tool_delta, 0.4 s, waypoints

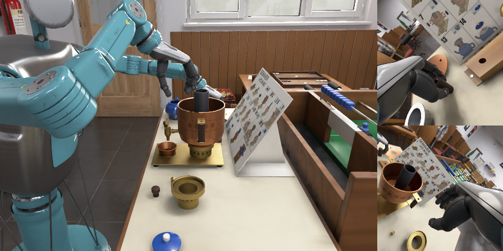R -31 222 753, 8 100 3, 95 -8 31, 37, tips 15 21 124, 24 73 125, 7 73 125. L 116 492 1285, 6 100 0, -100 6 3, 15, tips 15 -33 123, 24 -62 125, 7 -62 124. Base. Camera 529, 0 40 92, 100 1 0

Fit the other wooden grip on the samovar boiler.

R500500500500500500501t500500500i500500500 L500499480500500500485t502483495i498510497m499508497 B500500500
